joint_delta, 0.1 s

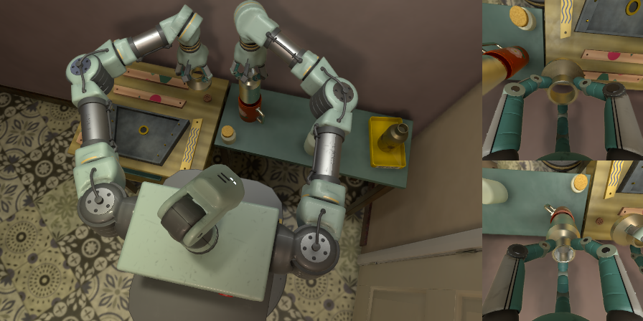R joints 85 6 -73 72 126 -130 51, 556 10 276, 0 0 -100, 49 87 0, 28, tips 0 -20 146, 20 12 146, -19 12 146. L joints 82 32 -80 87 -136 117 137, 556 183 221, 0 0 -100, -54 84 0, 39, tips 0 27 145, 24 -13 145, -24 -14 145. Torso joints 351. Base. Camera -32 -98 1238, 30 8 -95, 20 -98 -1

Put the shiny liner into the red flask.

R475502502503468514487485t500530482i465479472m536479471 L500500500500500500500485t500472485i464521474m533522477 B500500500
